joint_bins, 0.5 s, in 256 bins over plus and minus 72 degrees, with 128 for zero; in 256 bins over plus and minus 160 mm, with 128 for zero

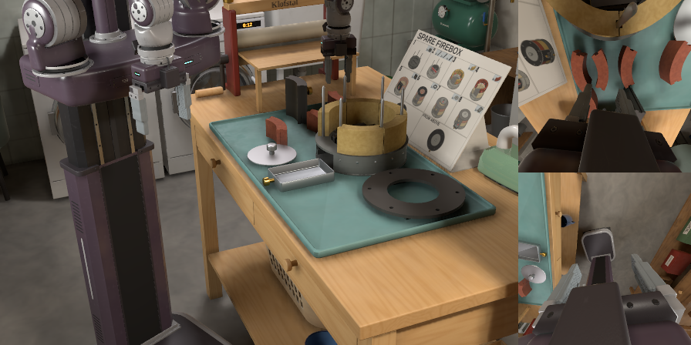R joints -13 3 30 121 0 26 13, 326 -125 304, 0 0 -100, 0 -100 0, 94. L joints 76 46 24 83 1 28 -116, 166 605 167, 0 -1 -100, -63 -77 1, 46. Torso joints 920. Base. Camera 1361 -828 792, -66 61 -45, 69 72 -4

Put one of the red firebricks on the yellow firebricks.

128 128 128 128 128 128 128 255 129 144 129 117 128 122 149 124 128 128 128 128
